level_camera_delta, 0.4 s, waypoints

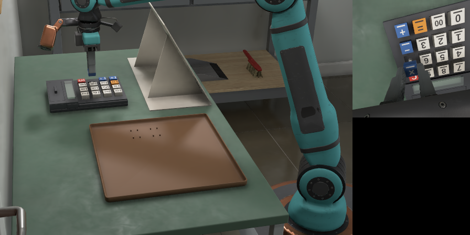R -249 710 1683, 0 100 0, 25 0 -97, 22. Base. Camera 791, 1 46 89, 100 -2 0

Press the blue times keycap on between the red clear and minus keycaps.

R500512503500500500478 B500500500
